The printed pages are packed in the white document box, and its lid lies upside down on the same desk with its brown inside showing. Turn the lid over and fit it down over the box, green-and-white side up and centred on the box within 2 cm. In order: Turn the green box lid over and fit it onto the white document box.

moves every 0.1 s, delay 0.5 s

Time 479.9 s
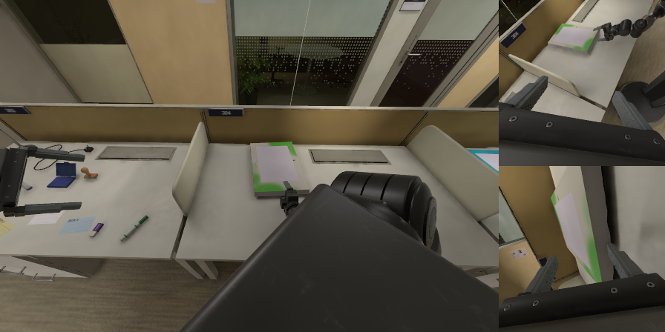C547 R546666366495539592502592461098e599630266 L404577308564562545531533411110e361540212

hold
hold
hold
hold
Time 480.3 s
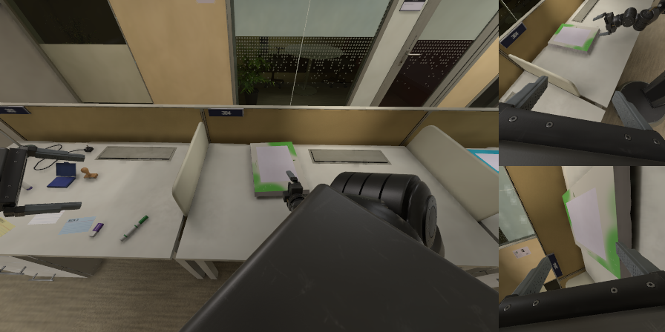C547 R546652365495540592503592460110e600630264 L404577308564562545531533411110e361540212

hold
hold
hold
hold
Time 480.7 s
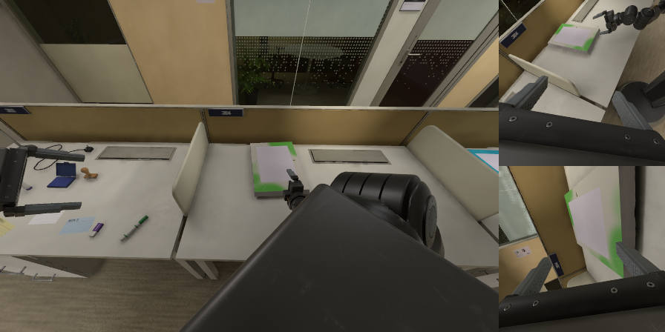C547 R546652365495539592502592461110e600630264 L404577308564562545531533411110e361540212

hold
hold
hold
hold
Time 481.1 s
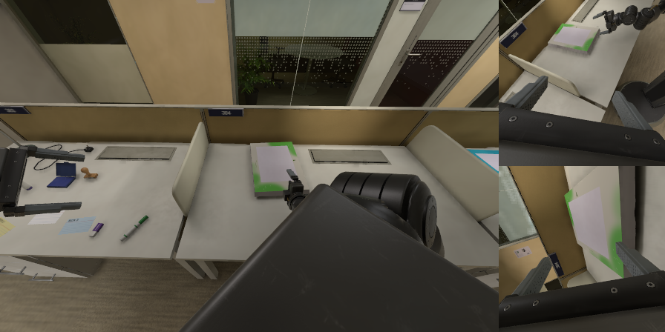C547 R546652365495539592502592461110e600630264 L404577308564562545531533411110e361540212

hold
hold
hold
hold
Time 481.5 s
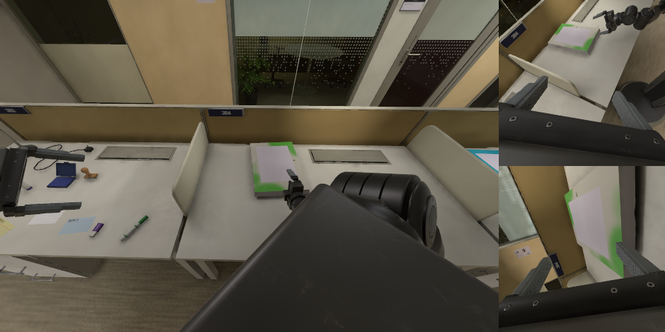C547 R546652365495539592502592461110e600630264 L404577308564562545531533411110e361540212

done
